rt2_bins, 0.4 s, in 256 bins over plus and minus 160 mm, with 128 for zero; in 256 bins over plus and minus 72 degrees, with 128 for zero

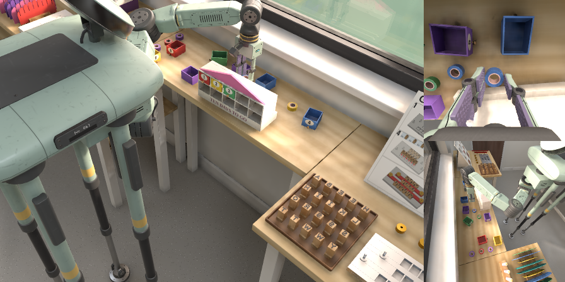R 700 -31 970, 0 -1 -100, -4 -100 1, 34. Base. Camera -265 -789 1862, 51 48 -71, 70 -71 2

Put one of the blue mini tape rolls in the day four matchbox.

0 136 52 133 129 129 139 186 128 128 128
